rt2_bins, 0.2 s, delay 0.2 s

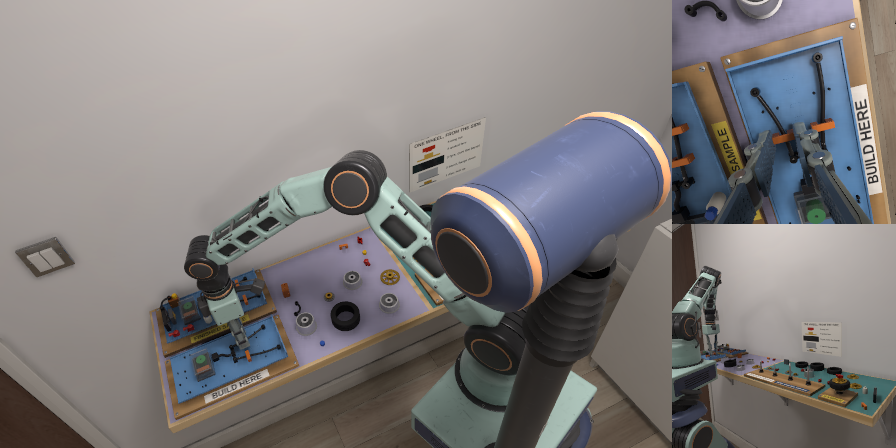R 523 279 52, 0 -1 -100, -94 34 0, 24. Base. Camera -161 465 1005, 57 -43 -70, -68 -72 -11

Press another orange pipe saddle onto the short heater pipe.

0 129 127 128 128 128 128 233 128 128 128
